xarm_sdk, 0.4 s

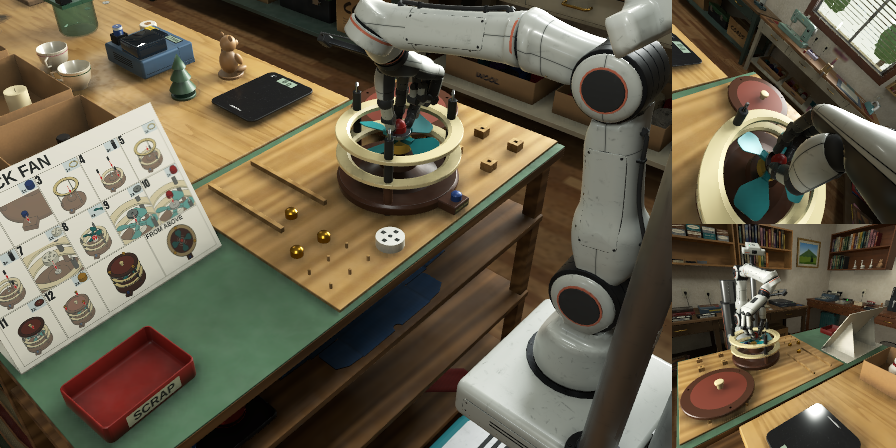R 561 -97 155, 0 0 -100, 21 -98 0, 16, tips 29 48 175, 35 86 178, 9 85 177, -15 61 80, -32 60 72. Base. Camera -240 860 883, 56 -54 -62, -71 -70 -3
arm.set_servo_cartesian([561.4, -97.2, 154.6, 179.9, -0.1, 12.2])
arm.set_gripper_position(100)
arm.move_thumb(29.2, 48.2, 175.4)
arm.move_index(35.4, 86.0, 178.2)
arm.move_middle(8.9, 85.0, 177.2)
arm.move_ring(-14.6, 60.9, 79.5)
arm.move_little(-31.6, 59.9, 72.0)
base.move(0.0, 0.0, 0.0)

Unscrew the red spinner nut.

arm.set_servo_cartesian([561.3, -96.6, 155.2, 179.5, -0.2, 32.9])
arm.set_gripper_position(2)
arm.move_thumb(23.2, 90.7, 156.2)
arm.move_index(29.8, 61.2, 168.0)
arm.move_middle(7.7, 65.9, 167.6)
arm.move_ring(-15.0, 61.3, 79.4)
arm.move_little(-31.0, 59.8, 71.9)
base.move(0.1, 0.1, 0.0)
